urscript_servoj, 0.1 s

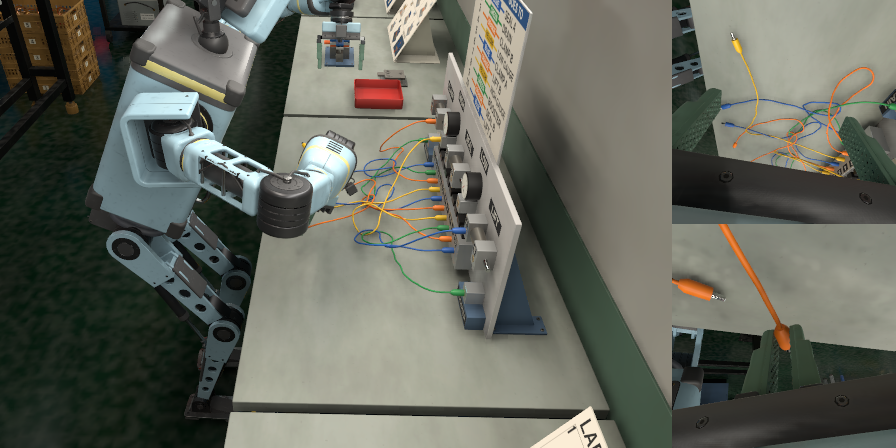R joints 118 48 -101 125 106 -102 -135, 314 -245 69, -41 -27 -87, 55 -84 0, 12. L joints 128 74 -79 112 118 -96 -47, 412 330 241, -1 -35 -94, 100 -2 -1, 110. Torso joints 415. Base. Camera 387 -1339 912, 1 80 -60, 100 0 2
servoj([2.0552, 0.8344, -1.7705, 2.1876, 1.8493, -1.7828, -2.3510]) # right
rq_move(226) # right
servoj([2.2298, 1.2974, -1.3803, 1.9561, 2.0566, -1.6819, -0.8244]) # left
rq_move(0) # left
set_torso([0.415])
set_base([0.000, 0.000, 0.0000])

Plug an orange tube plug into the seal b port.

servoj([2.0976, 0.8348, -1.7287, 2.1713, 1.9295, -1.8317, -2.3304]) # right
rq_move(254) # right
servoj([2.2303, 1.2974, -1.3801, 1.9568, 2.0566, -1.6822, -0.8236]) # left
